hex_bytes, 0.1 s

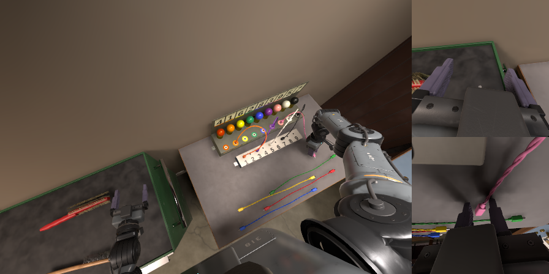R 658 871 245, 30 88 -36, 77 -1 64, 31. L -304 638 13, -27 40 87, 96 18 22, 94. Base. Head -25 68. Camera 888, 0 93 37, 100 0 0

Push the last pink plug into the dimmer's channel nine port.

7E87F780D84485B8969E6800800800800800800000800800800800800
